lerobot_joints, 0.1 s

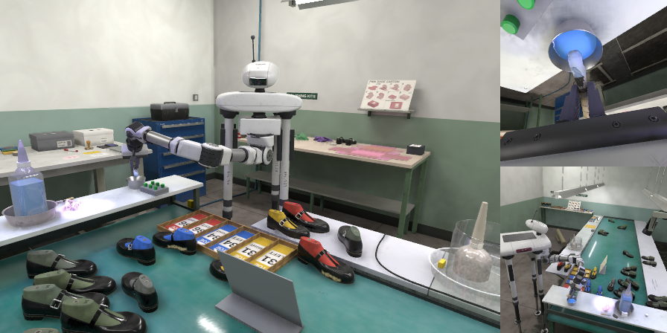R joints 35 97 79 81 63 76 -140, 259 -608 953, -52 -21 -83, 37 -93 0, 14. Torso joints 527. Base. Camera 1774 -180 1326, -97 8 -24, 8 100 2
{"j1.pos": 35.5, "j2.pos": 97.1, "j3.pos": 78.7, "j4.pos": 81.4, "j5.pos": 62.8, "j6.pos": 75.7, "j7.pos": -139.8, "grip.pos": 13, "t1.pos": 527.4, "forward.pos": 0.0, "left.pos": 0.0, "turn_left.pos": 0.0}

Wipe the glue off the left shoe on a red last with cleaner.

{"j1.pos": 35.5, "j2.pos": 97.0, "j3.pos": 78.7, "j4.pos": 81.5, "j5.pos": 62.9, "j6.pos": 75.5, "j7.pos": -139.8, "grip.pos": 0, "t1.pos": 527.4, "forward.pos": 0.0, "left.pos": 0.0, "turn_left.pos": 0.0}
